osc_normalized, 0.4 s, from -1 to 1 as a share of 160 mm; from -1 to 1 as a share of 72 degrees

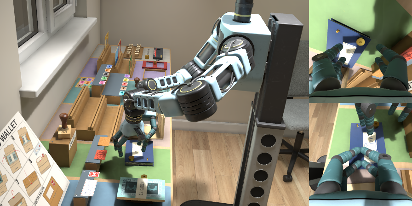R 372 139 44, -11 70 -71, 99 15 0, 0, tips 18 -6 130, 19 7 130, -19 9 130, -19 -5 130. L 413 247 58, 9 -14 -99, 83 56 0, 74, tips 19 43 131, 19 -47 131, -19 -46 131, -19 46 131. Base. Camera 207 1393 795, 10 -90 -42, -99 -13 6

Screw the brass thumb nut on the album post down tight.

[0.000, 0.000, 0.000, 0.000, 0.000, 0.000, 1.00, 0.000, 0.000, 0.000, 0.000, 0.000, 0.000, 0.000, 0.000, 0.000, 0.000, 0.000, 0.000, 0.024, 0.085, 0.001, 0.004, -0.004, 0.684, 0.30, 0.000, -0.092, 0.002, 0.000, 0.085, -0.001, 0.000, 0.086, -0.001, 0.000, -0.085, -0.001, 0.000, 0.000, 0.000]
